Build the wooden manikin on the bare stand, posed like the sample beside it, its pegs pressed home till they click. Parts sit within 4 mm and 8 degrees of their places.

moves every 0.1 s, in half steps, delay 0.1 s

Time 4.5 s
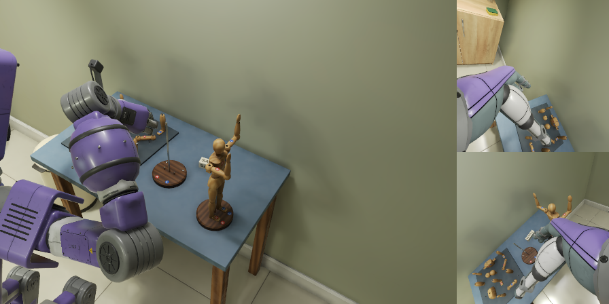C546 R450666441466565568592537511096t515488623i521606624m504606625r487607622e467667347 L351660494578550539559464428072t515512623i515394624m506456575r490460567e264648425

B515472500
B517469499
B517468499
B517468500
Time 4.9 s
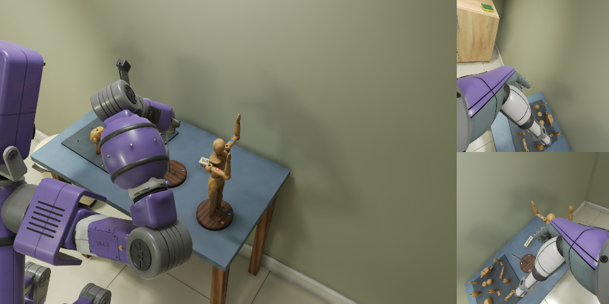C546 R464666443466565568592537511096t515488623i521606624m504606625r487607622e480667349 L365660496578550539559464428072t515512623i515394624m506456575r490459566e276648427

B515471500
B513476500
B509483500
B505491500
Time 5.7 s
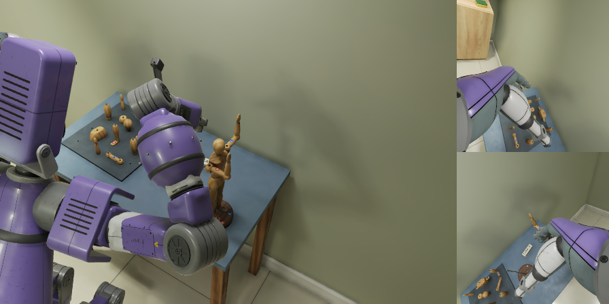C546 R478666445466565568592537511096t515488623i521606624m504606625r487607622e496667352 L379660498578550539559464428072t515512623i515394624m506456575r490459566e293648430

hold
Le496506512
Le491518537
Le489528556
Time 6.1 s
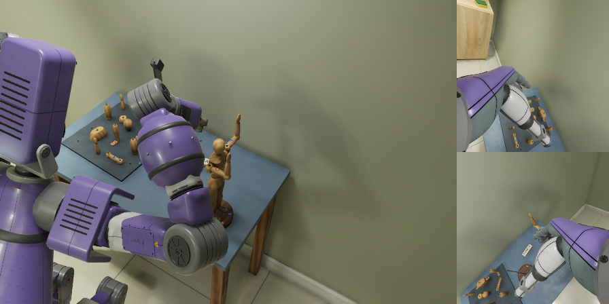C546 R479666445466565568592537511096t515488623i521606624m504606625r487607622e496667352 L380660498578550539559464428072t515512623i515394624m506456575r490459566e292648431

Le491532562
Le495530561
Le498530558
Le503528552
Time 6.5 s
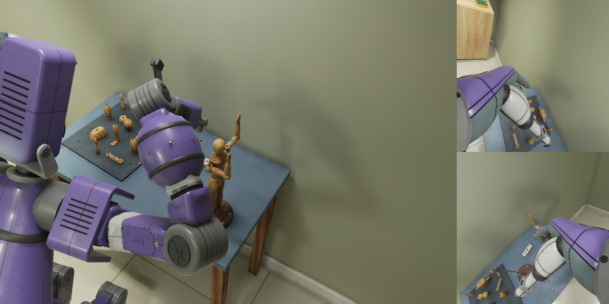C546 R479666445466565568592537511096t515488623i521606624m504606625r487607622e496667352 L380660498577550539559464428072t515512623i515394624m506456575r490459566e290654443

Le505528551
Le508526548
Le509526545
Le513526544
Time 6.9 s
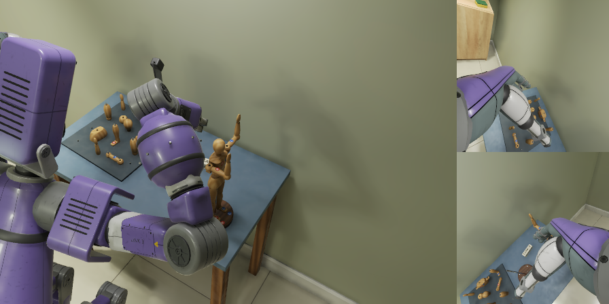C546 R479666445466565568592537511096t515488623i521606624m504606625r487607622e496667352 L380660498577550539559464428072t515512623i515394624m506456575r490459566e291660454

Le515526544
Le516524541
Le519524542
Le520524542
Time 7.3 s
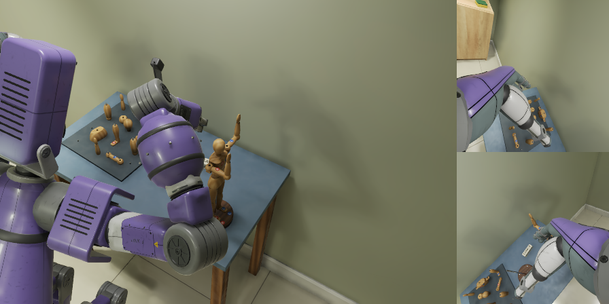C546 R479666445466565568592537511096t515488623i521606624m504606625r487607622e496667352 L380660499578550539559464428072t515512623i515394624m506456575r490459566e294666463

Le522524541
Le527526542
Le524520532
hold
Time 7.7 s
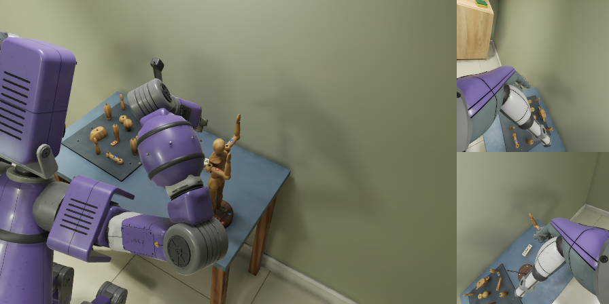C546 R479666445466565568592537511096t515488623i521606624m504606625r487607622e496667352 L380661498578550538559464428072t515512623i515394624m506456575r490459566e298671472

hold
hold
R521504489501500497500 L512518511503506501500t500496501i500503501e490506497
R545508476503498495500 L527540523505514503500t500491501i500509501e480514492
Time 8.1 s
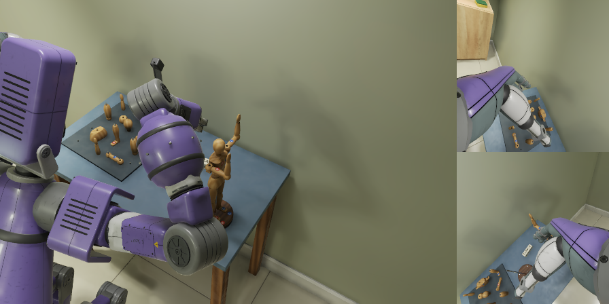C546 R479666445466565568592537511096t515488623i521606624m504606625r487607622e496667352 L380661499578550538559464428072t515512623i515395624m506456575r490459566e300672474

R564514466504496494500 L539562533506520506500t500489501i500511501e480524496
R569514462504498494500 L544570538508524506500t500487500i500512500
R557512470504498494500 L539562533506520504500t500488500i500513500
R540508480503498495500 L527544525505514503500t500487500i500513500
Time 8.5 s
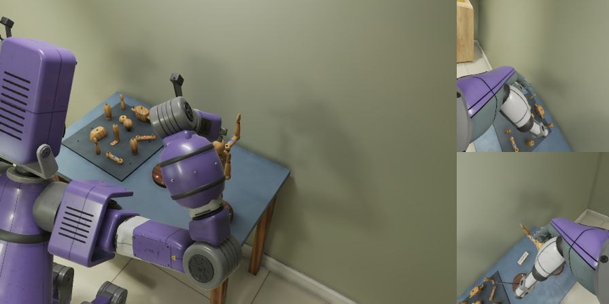C546 R492668438467564570593533514096t515488623i521606624m504606625r487607622e505682354 L388674505581551529549470418051t515498624i516409625m506456575r490459566e297677473

R530506483501500496500 L519532519505512503500t500486500i500513500
R530506483501500496500 L518532517503512503500t500487500i500512500
R529506486501500496500 L520532516503510503500t500490500i500505500
R517502494497496492500e488496470 L518526515503508501500t500498500i500504500
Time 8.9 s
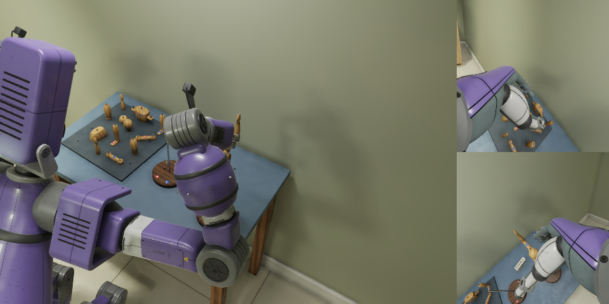C546 R500670434468564570594530515096t515488623i521606624m504606625r487607622e511696364 L393682510582553523541474413025t515481624i516425625m506456575r490459566e296681475

R508502497e434444381 L512520511503506501500t500499500i500503500
R516506484502502499500e391426340 L506514506503506501500t500501500i500501500
R523506480505504503500e413454392 L508514506503506501500t500495499i500505499m500500498r500500499
R523504486e459488453 L511516509503504501500t500498500i499501500m500500499r500501500
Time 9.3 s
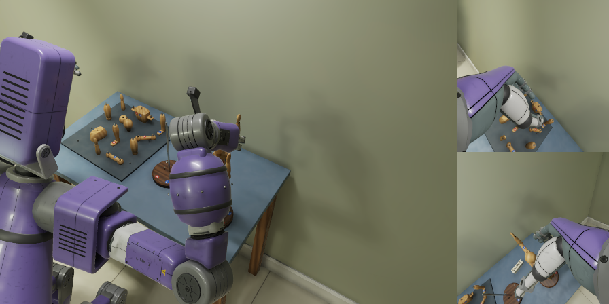C546 R502670433469565570595528516096t515488623i521606624m504606625r487607622e500687344 L395685511582553520538475411024t515480624i516427625m506456575r490459566e297683476

R519504494503500501500 L512516511503504501500t500496500i500503500
R516502492502500499500 L510514509501506502500t500501501i500498501m500500501r500500501
R514502491501500497500 L509514508500506500500t500501500i500499500
R512502492501500497500 L509514508502504499500t500501500i499500500
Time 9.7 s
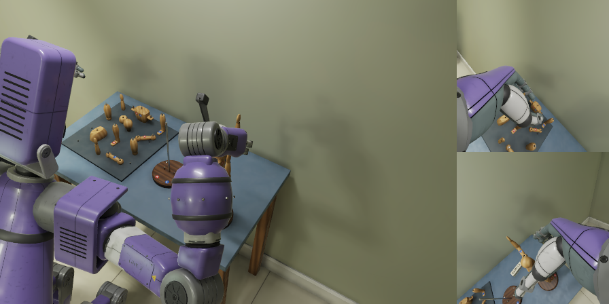C546 R506671431469564571595527517096t515488623i521606624m504606625r487607622e495686338 L397688513582554517534477409020t515477625i516428625m506456574r490460566e297685477

R515504493 L510516509503504501500
R515502493501500497500 L510516509503506501500
R532506483503498497500 L523534520503512503500
R557510468504498494500 L539560535506520504500e513534521
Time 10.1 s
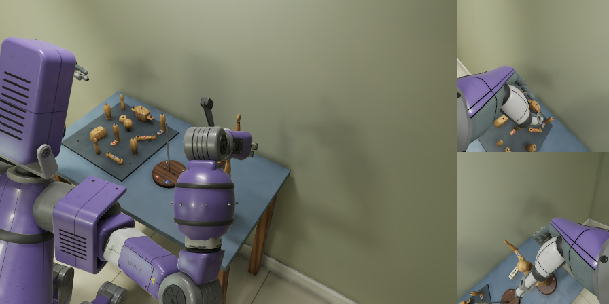C546 R511672429470563571595525518096t515488623i521606624m504606625r487607622e494689336 L401693516583554514529479407021t515478624i515428625m506456574r490460566e298687478

R575514460506498492500 L553580543509526508500
R579516459505498490500 L554584547511528507500
R579516459506498492500 L553582545510528505500
R576514457504498492500 L553582545510528505500e534538526
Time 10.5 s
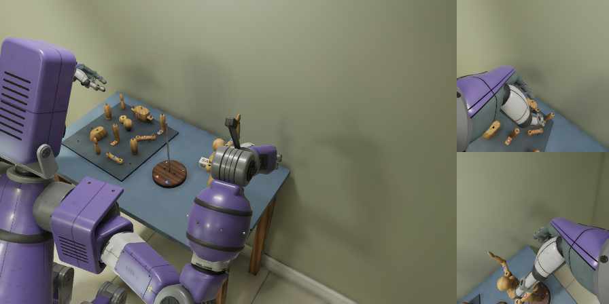C546 R527675420472562574596519521096t515488623i521606624m504606625r487607622e492695332 L412711525581558501511486402021t515478624i515428625m506456574r490460566e303694484

R576514457504498492500 L555582545511528507500e541538528
R579516459505498490500 L556584547511528507500e545528527
R579516459505498490500 L556584547511528507500e549512526
R577516459506496492500 L556582547510526505500
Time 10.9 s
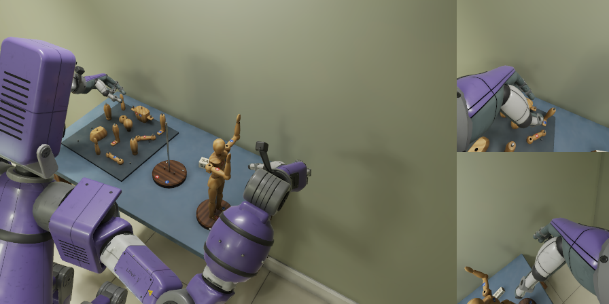C546 R542678413474561575596513523096t515488623i521606624m504606625r487607622e492698332 L422726533578562490493492401021t515478624i515428625m506456574r490460566e310700488

R577516459506496492500 L554580547510526505500
R578514457506498492500 L554580547511528507500
R577514459506498492500 L547568539508522506500
R577516459506498492500 L536550530506516504500e553528512
